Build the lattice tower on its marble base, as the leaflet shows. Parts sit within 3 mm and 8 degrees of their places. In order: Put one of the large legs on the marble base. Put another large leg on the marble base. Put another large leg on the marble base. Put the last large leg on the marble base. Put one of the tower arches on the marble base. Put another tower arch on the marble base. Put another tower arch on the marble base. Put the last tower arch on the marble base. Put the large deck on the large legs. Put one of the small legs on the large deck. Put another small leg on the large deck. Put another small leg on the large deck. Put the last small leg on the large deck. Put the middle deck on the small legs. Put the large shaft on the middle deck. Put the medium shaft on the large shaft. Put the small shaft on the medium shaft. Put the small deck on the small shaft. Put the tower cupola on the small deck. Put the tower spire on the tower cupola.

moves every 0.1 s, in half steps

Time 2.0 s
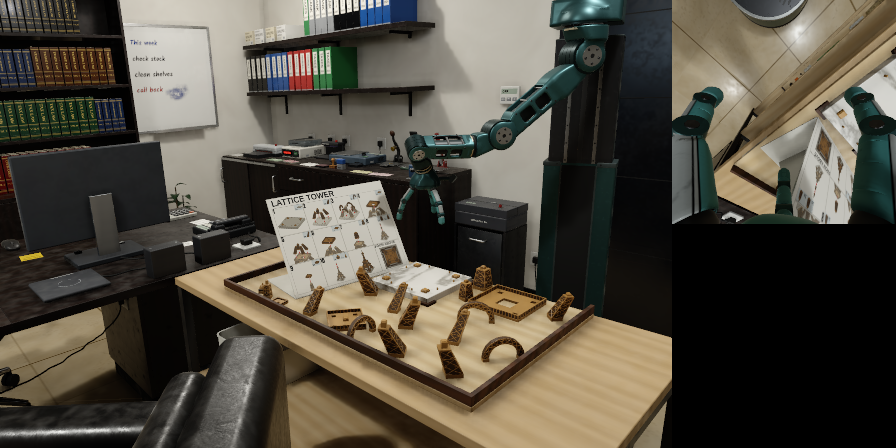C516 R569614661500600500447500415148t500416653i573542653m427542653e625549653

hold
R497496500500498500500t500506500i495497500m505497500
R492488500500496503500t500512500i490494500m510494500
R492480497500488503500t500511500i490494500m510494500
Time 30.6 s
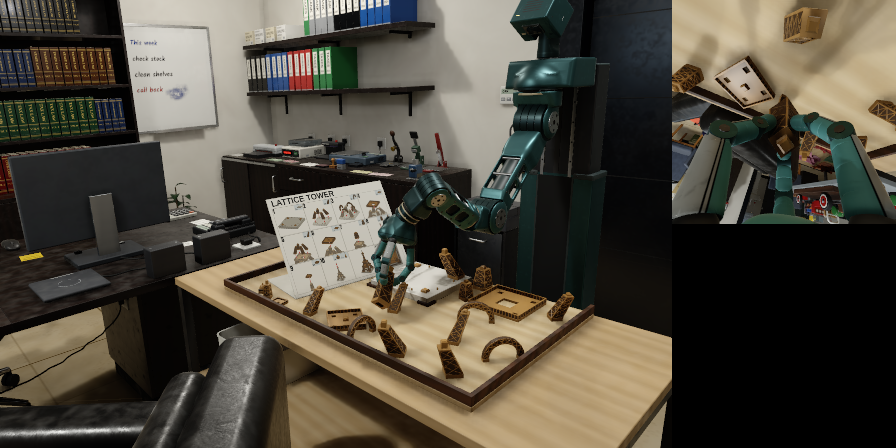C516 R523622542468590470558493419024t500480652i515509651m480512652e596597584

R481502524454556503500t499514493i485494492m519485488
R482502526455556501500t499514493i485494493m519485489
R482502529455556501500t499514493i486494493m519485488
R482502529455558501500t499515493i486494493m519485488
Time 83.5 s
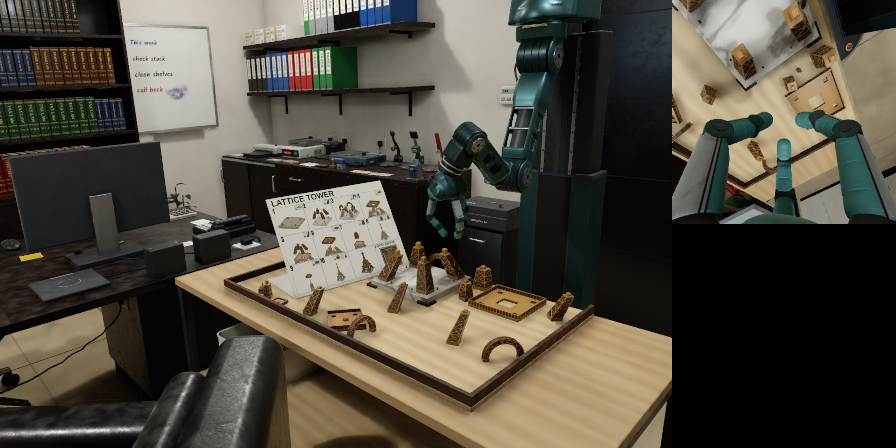C516 R570600565516599499594485469032t500476653i521512652m478512652e619572601

R502480384499452490500
R505480384497454489500
R506480382496456491500
R505480384495458492500
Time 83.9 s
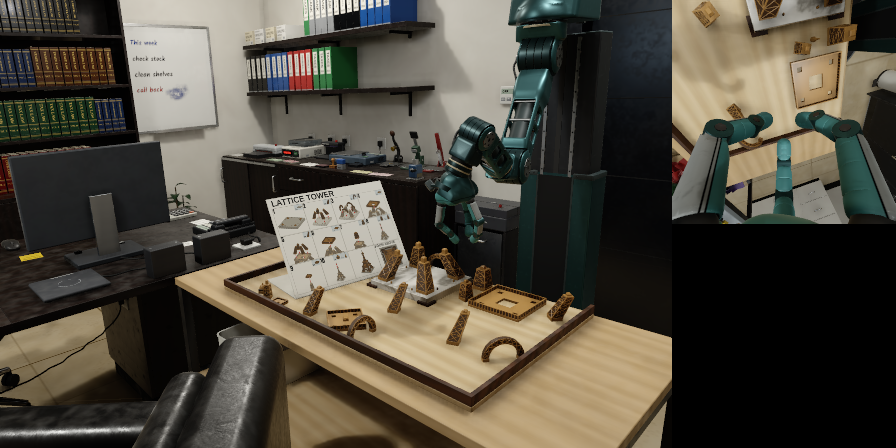C516 R572596539523597506597477503032t500476653i521512652m478512652e612562585

R507478385494460494500
R509476384491462495500
R509476384491466495500
R510476387489470496500
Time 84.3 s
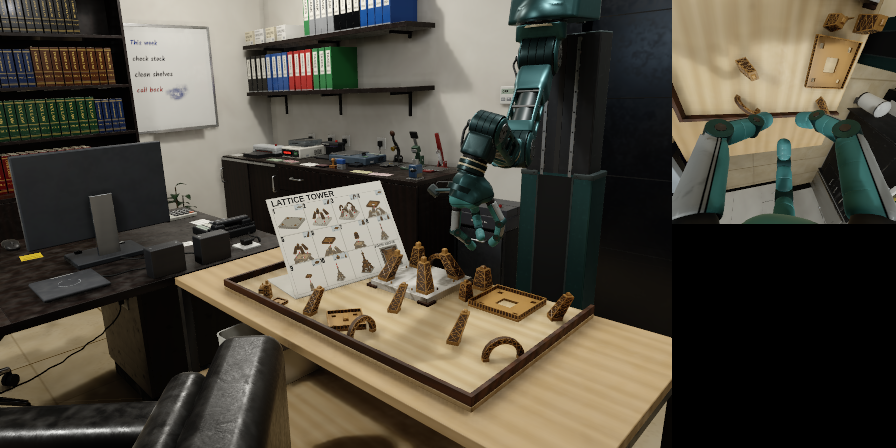C516 R574591514526596509591473532032t500476653i521512652m478512652e608548569

R511478397486472496500
R511480413485478498500
R507482430486486501500
R505488449488490500500
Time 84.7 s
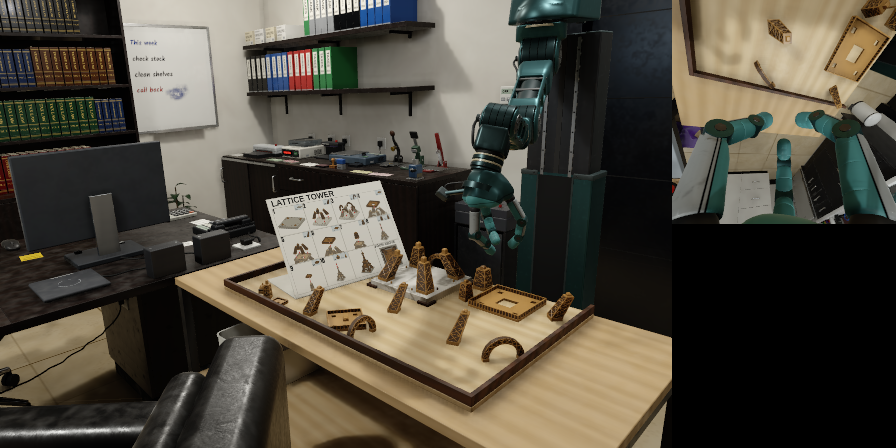C516 R576587495526596505583475549032t500476653i521512652m478512652e607533558

R502492469491494499500
R501496482493498500500
hold
hold
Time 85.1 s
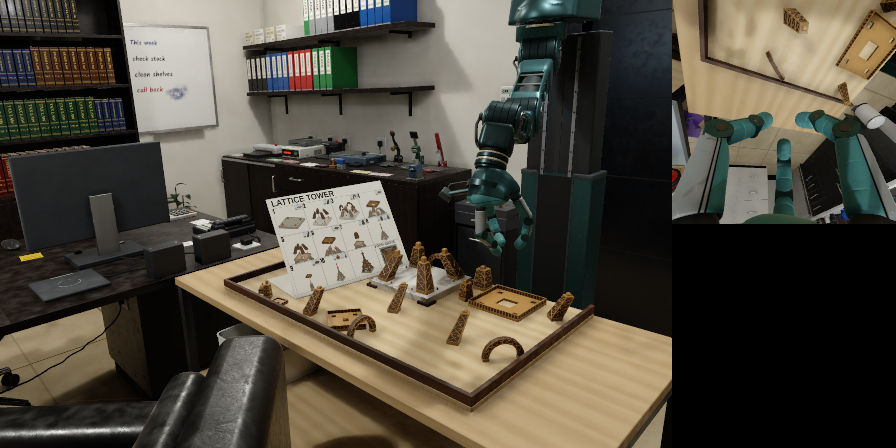C516 R577586490526597502582477553032t500476653i521512652m478512652e607530557

hold
hold
hold
R499506502e498506499
R500516500e498516499
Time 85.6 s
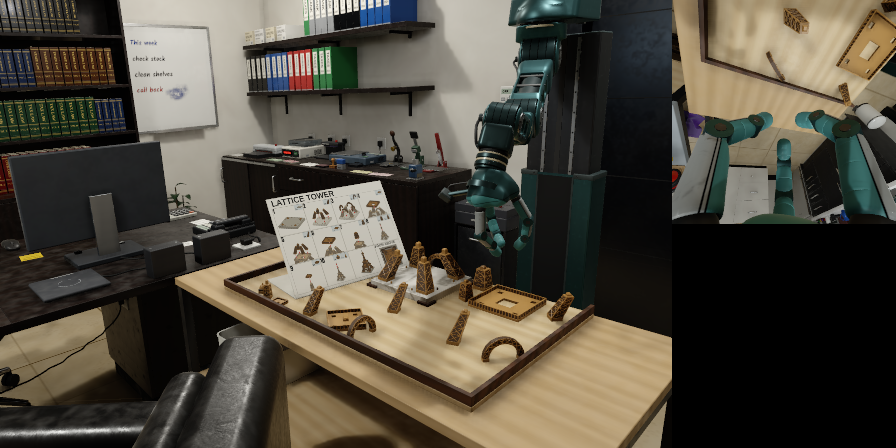C516 R577587490526597501582477553032t500476653i521512652m478512652e607530557

R500528500e498528499
R500538500e498536499
R500548500e500538500
R500546500e500538500
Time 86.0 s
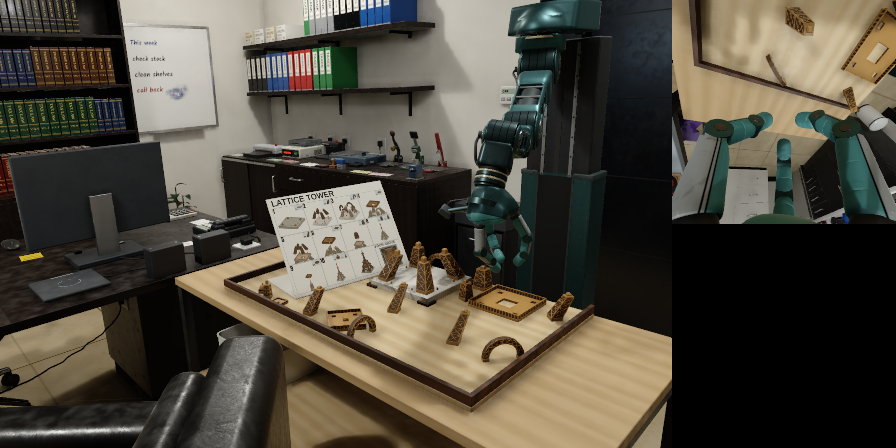C516 R577596490526597502582477553032t500476653i521512652m478512652e607537557

R500538500e498536499
R500534500e498536499
R500536500e498536499
R500538500e498536499
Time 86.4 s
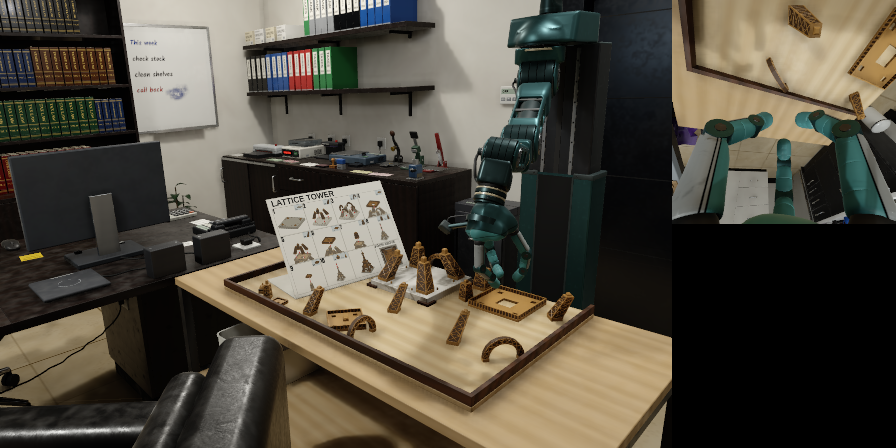C516 R577604490526597501582477553032t500476653i521512652m478512652e607545557

R500536500e500536500
R500536500e500536500
R500536500e498536499
R500534500e498538499
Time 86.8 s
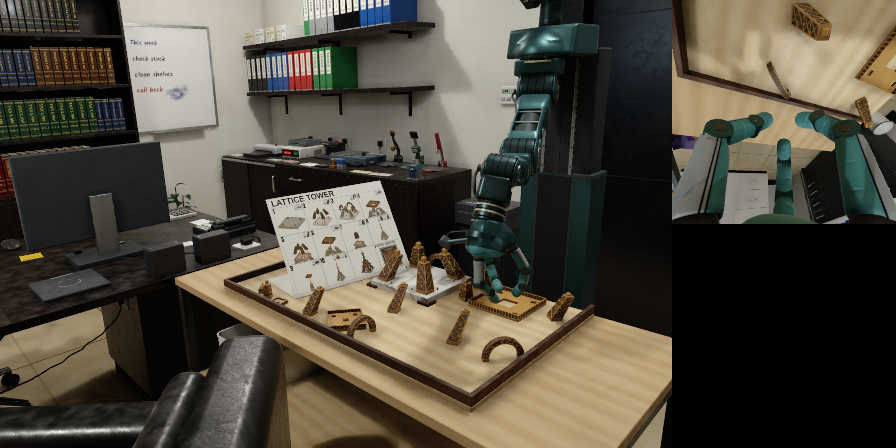C516 R577612490526597502582477553032t500476653i521512652m478512652e607553557

R500536500e500540500
R500538500e500540500
R500540500e500538500
R500538500e498538499
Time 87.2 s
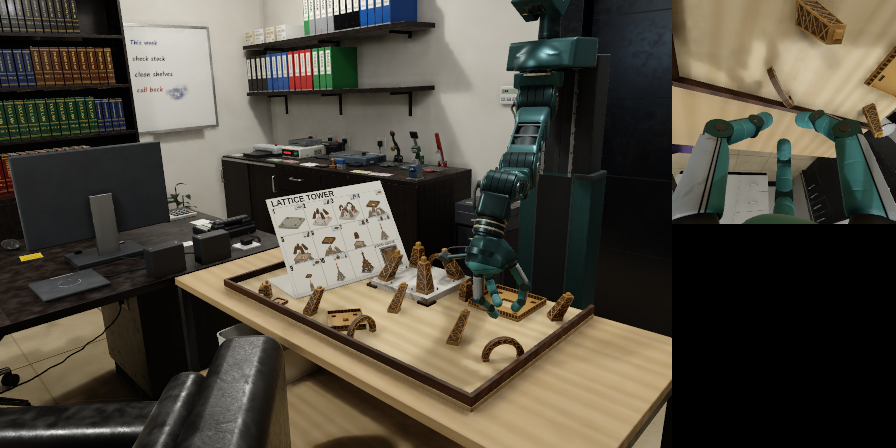C516 R577620490526597501582477553032t500476653i521512652m478512652e607562557

R500536500e500538500
R499536502e500538500
R499536502e500536500
R500534500e500536500
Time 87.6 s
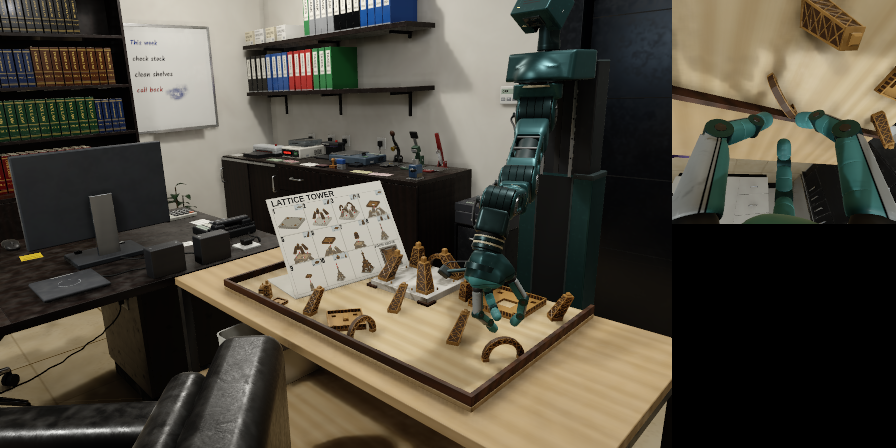C516 R577628490526597501582477553032t500476653i521512652m478512652e607570557

R500526500e498536499
R500512500e498524499
Re498508499
hold
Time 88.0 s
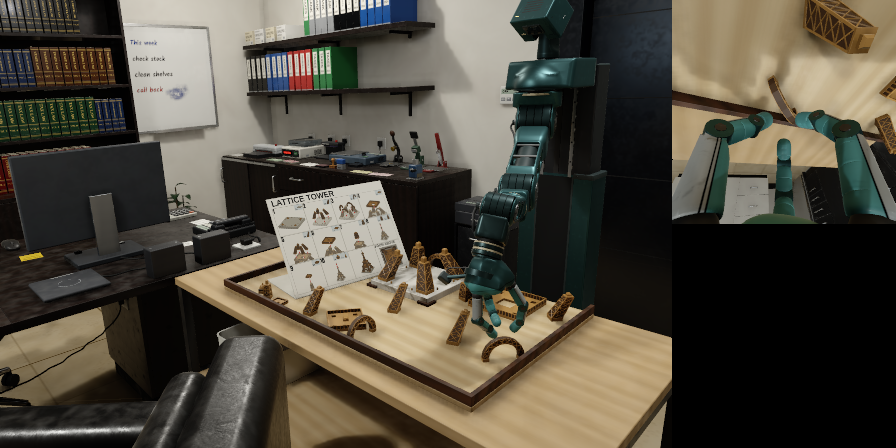C516 R577630490526597501582477553032t500476653i521512652m478512652e607575557

hold
hold
R500506500
R501512503
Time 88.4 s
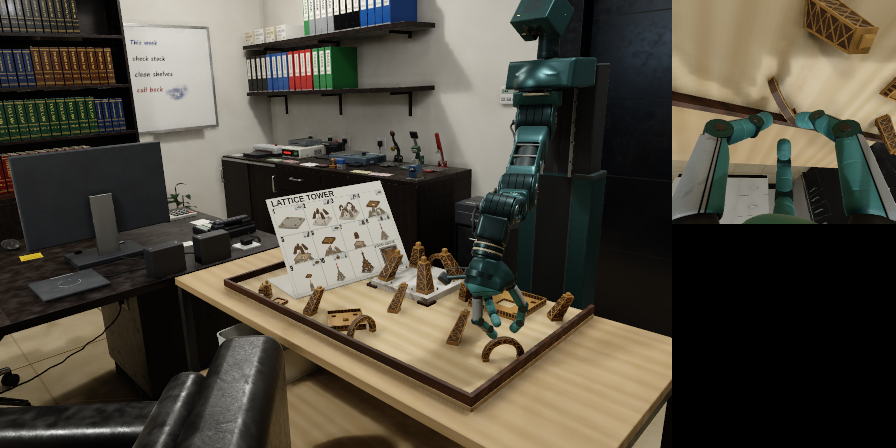C516 R577631490526597501582477553032t500476653i521512652m478512652e607575557

R501520503
R501526503
R501528503
R501530503
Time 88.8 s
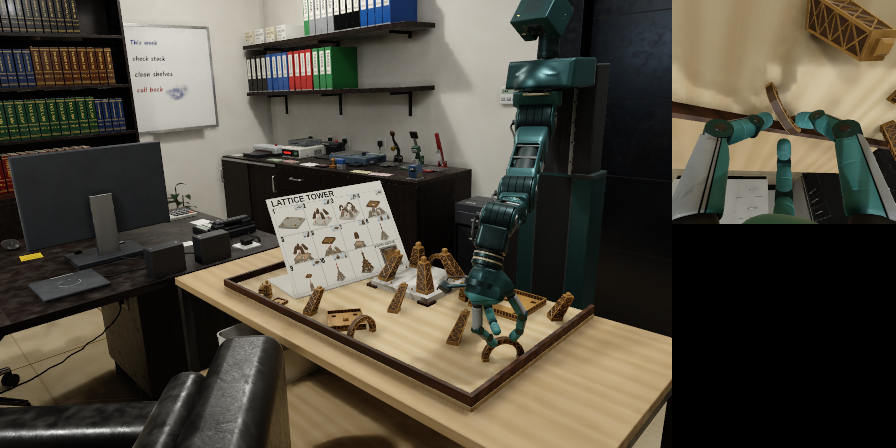C516 R577636491526597502582477553032t500476653i521512652m478512652e607576558

R500522500
R500514500
hold
hold
hold
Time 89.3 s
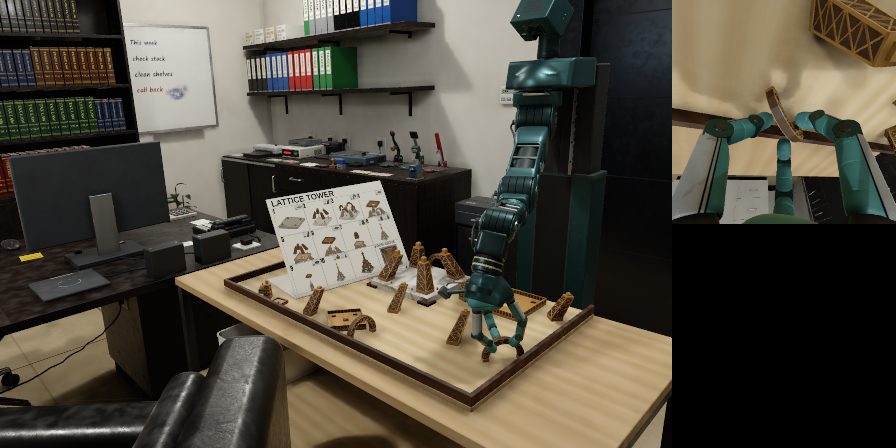C516 R577639491526597501582477553032t500476653i521512652m478512652e607576558

Rt500505500i496498500m504498500
hold
Rt500505500i496498500m504497500
Rt500505500i496498500m504497500
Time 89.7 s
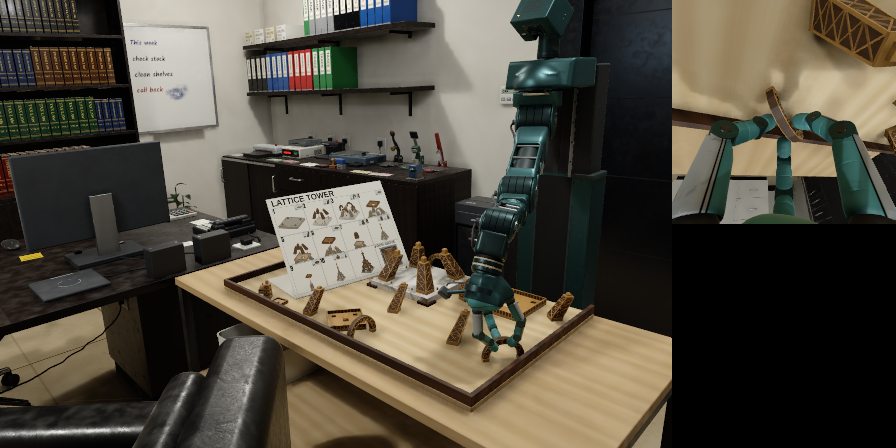C516 R577639491526597501582477553023t500481653i518510652m482510653e607576558

Rt500505500i496498500m504497500
Rt500505500i496498500m504497500
Rt500505500i496498500m505497500
Rt500501500i499500500m505497500
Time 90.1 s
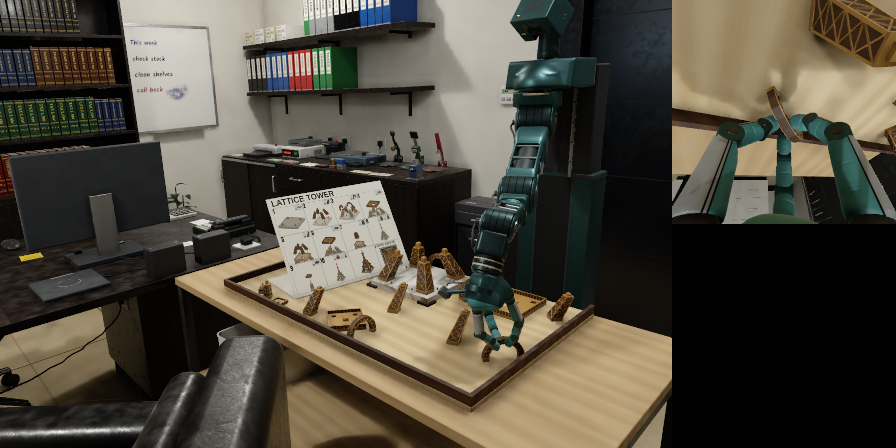C516 R577639491526597501582477553014t500486653i515509653m487508653e607577558

Rm505497500
Rm506497499
Rm506497499
Rt500504499i495497498m504497498
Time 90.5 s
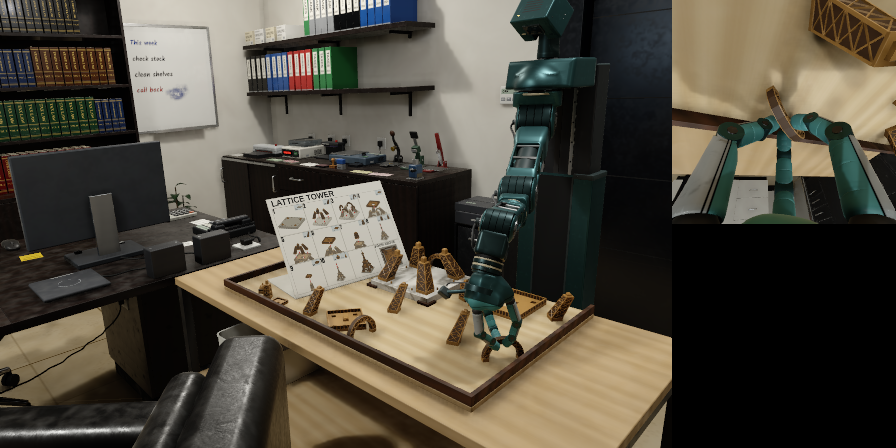C516 R577639491526597501582477553012t500486653i516509653m491505653e607576558

Rt500507497i491495496m508496495
Rt500509496i488493494m510494493
R500498500m509495494
R500494500
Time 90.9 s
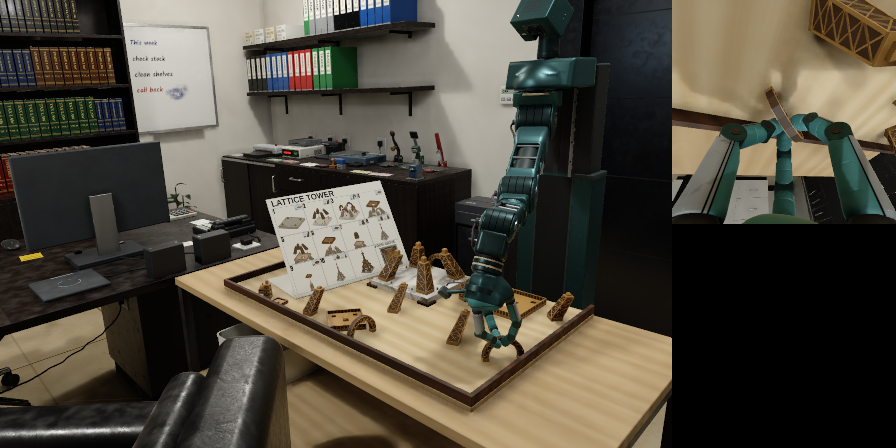C516 R577639491526597501582477553007t500491651i515509653m493504651e607577558

R500486500t500504498
R500480500
R500478500
R500476500
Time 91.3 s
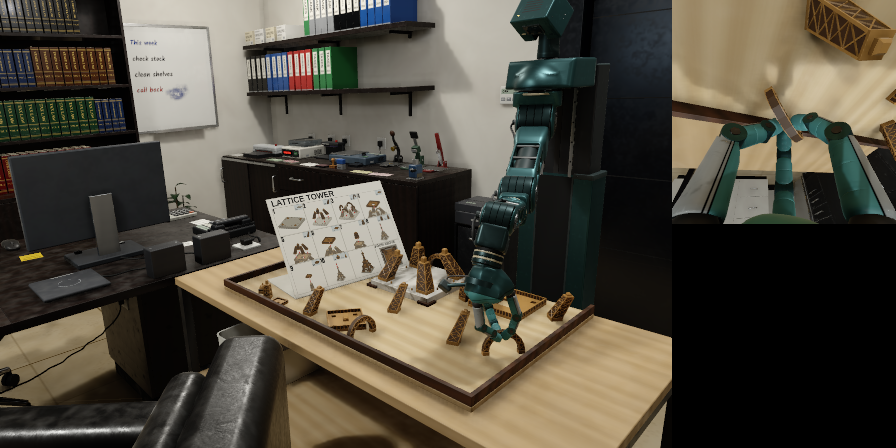C516 R577635491526597501582477553007t500491651i515509653m493504651e607577558

R500478500
R500484500
R500490500
hold
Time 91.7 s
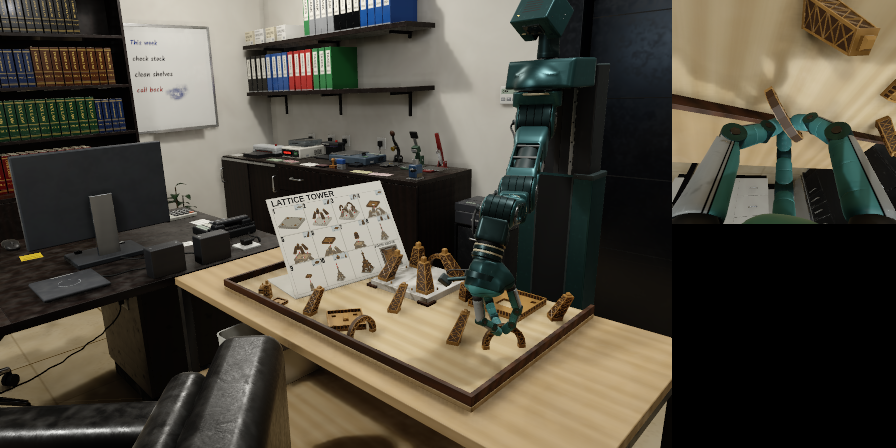C516 R577632491526597501582477553007t500491651i515509653m493504651e607576558

hold
hold
R497490501
R496480502
R493464508
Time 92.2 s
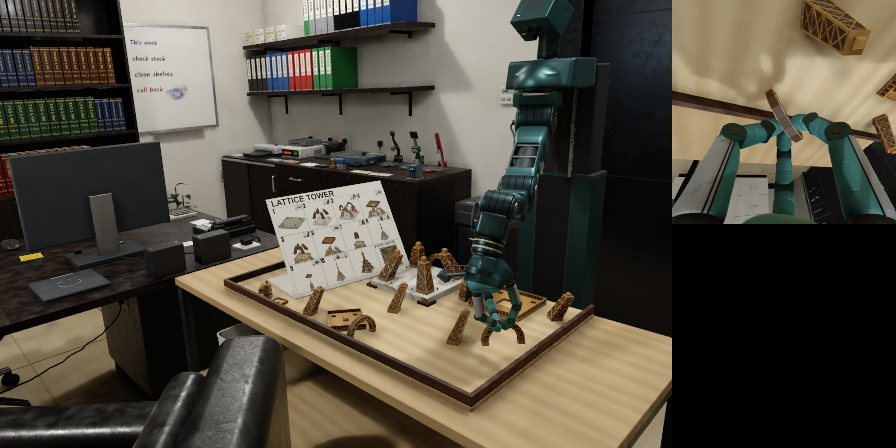C516 R576629491526597501582477553007t500491651i515509653m493504651e607576557

R489452514501502498500
R479448531504506498500
R467452550504508498500
R453460570504510498500
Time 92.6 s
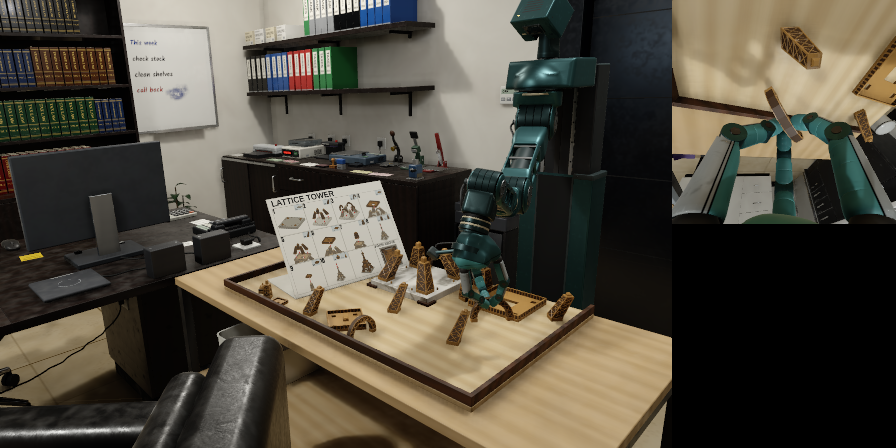C516 R571618499527596502584476548007t500491651i515509653m493504651e604577560

R444466585504512498500
R439472597504514498500
R438478603502516501500
R440484604501516503500
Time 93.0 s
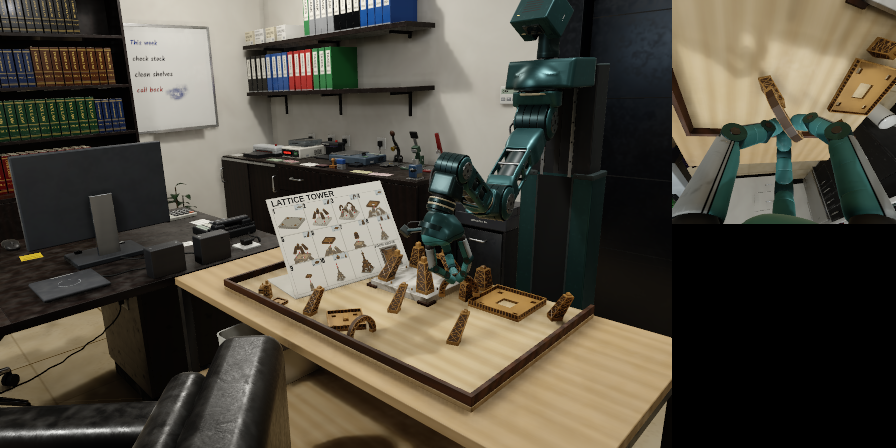C516 R558612520527596499589475538007t500491651i515509653m493504651e596583569

R440488606500518504500
R440492606500520507500
R442494608499522509500
R445498607497524510500
